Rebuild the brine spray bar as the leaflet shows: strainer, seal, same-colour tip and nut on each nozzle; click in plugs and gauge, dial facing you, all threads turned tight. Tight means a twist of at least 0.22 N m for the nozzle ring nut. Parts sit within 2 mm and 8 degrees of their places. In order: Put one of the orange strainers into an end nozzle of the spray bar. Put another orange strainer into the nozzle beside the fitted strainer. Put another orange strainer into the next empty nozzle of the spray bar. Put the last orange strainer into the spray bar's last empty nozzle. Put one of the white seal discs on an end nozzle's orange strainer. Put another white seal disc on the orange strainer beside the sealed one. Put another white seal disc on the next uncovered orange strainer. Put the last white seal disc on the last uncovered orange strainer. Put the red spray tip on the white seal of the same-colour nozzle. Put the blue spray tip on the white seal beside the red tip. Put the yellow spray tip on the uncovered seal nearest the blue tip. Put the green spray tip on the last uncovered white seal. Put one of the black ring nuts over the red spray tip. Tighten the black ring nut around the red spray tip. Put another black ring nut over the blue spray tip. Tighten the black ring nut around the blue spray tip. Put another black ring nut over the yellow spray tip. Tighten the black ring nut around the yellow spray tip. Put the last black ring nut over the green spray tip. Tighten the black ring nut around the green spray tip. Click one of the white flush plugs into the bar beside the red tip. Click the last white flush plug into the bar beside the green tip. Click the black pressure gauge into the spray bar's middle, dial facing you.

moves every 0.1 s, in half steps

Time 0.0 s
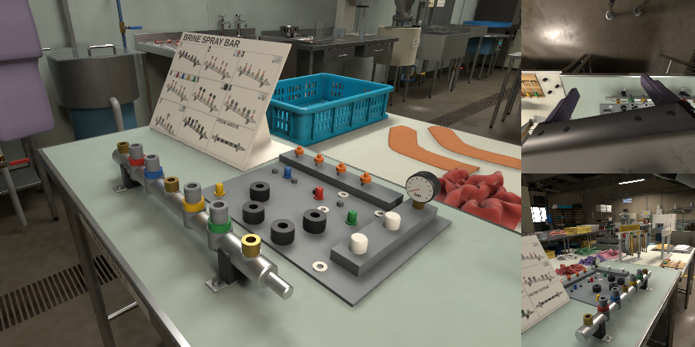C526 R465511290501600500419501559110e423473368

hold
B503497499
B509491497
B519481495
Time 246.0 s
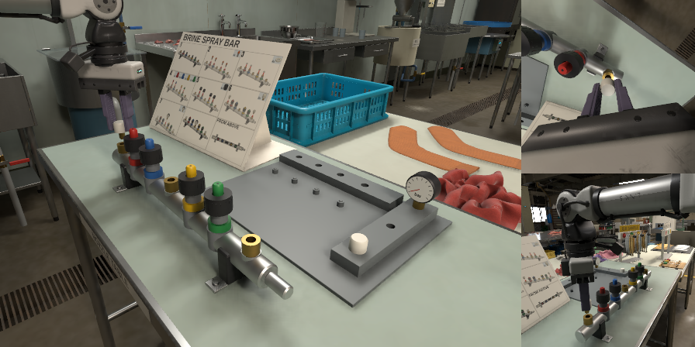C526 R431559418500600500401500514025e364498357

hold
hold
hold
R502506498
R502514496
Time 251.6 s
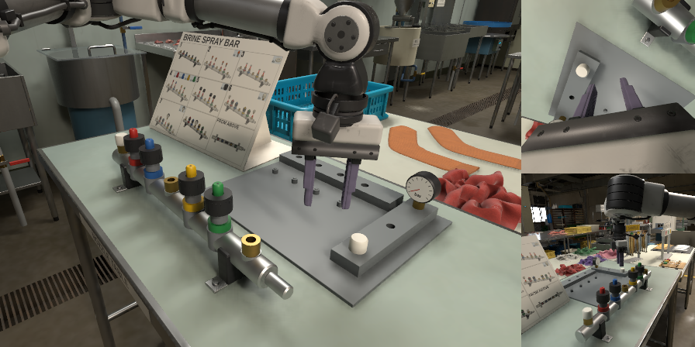C526 R528566356500600500401500513043e444495386

R564532458
R537532476
R515522491
hold
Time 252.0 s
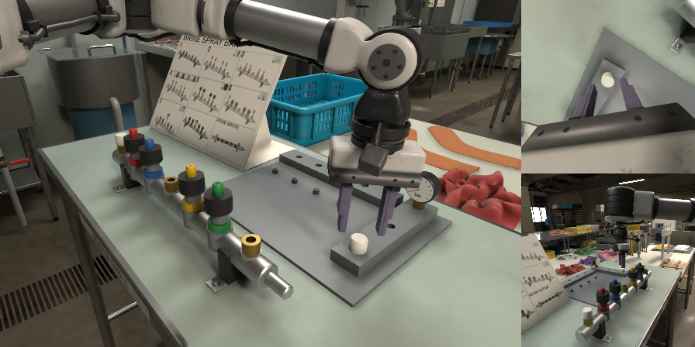C526 R538572350500600500401500513043e455498385

hold
hold
hold
R498506500
R498514498
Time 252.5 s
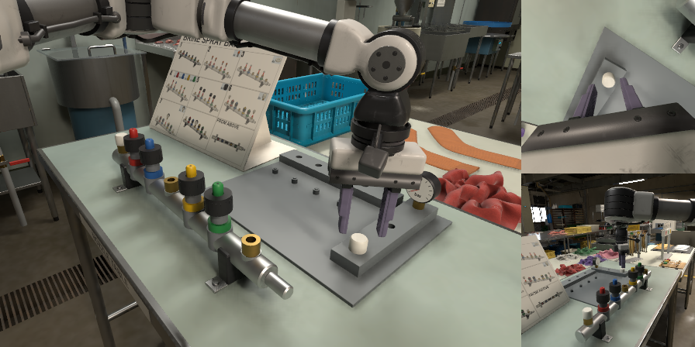C526 R538573350500600500401500514043e455499385

R498526498
R498534500
R498528500
R500516500
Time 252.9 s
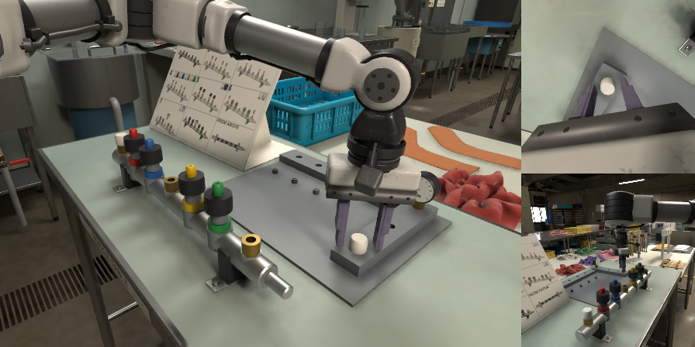C526 R537578350500600500401500514043e456501385

hold
hold
hold
R500500500500500500469
hold
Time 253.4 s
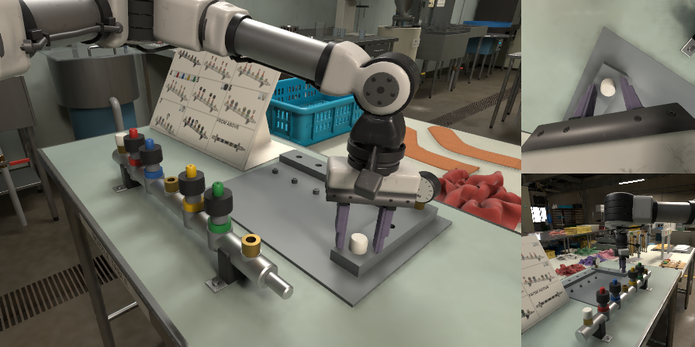C526 R538579350500600500401500514043e456502385

hold
hold
hold
hold
R500488500
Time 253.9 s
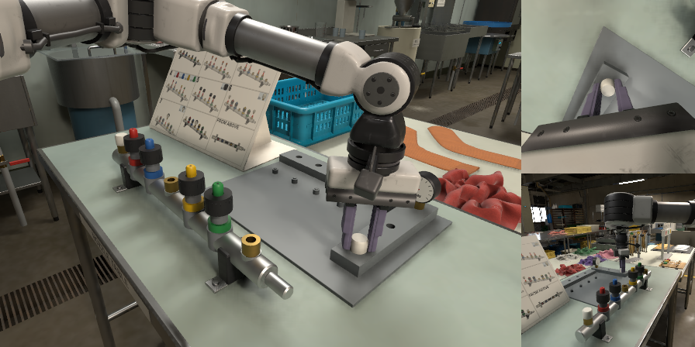C526 R538579350500600500401500514025e456502385

R500470500
R486454495e484480502
R461448488e467476505
R434450479
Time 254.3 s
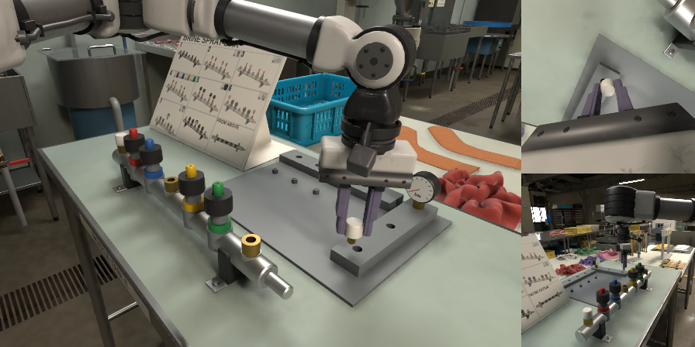C526 R533570349501600500401501514025e452498385

R412454471
R401458468
R397460468
R399460468
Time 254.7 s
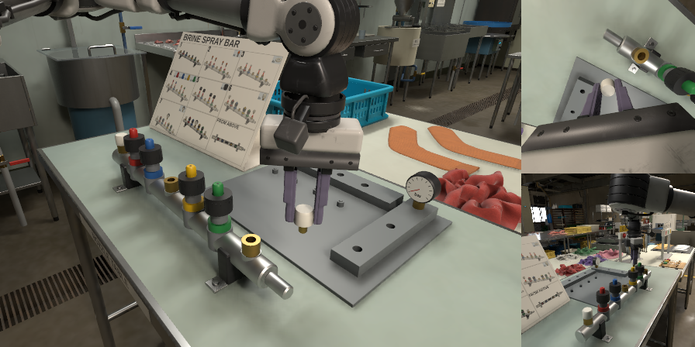C526 R513562342501600500401501514025e437491387

R405464468
R422476474
R449496483
R475508489
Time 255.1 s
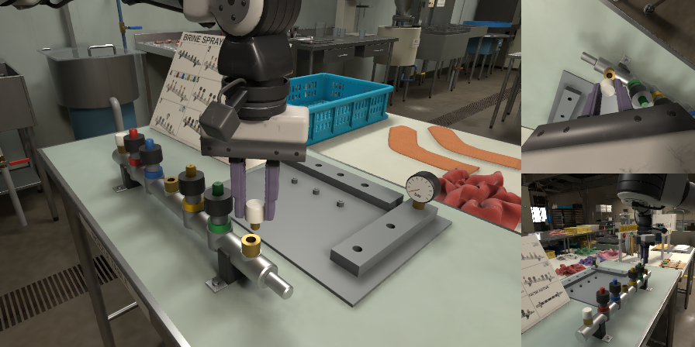C526 R499558338500600500401500514025e423488385

hold
hold
R500500500
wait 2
R500508498
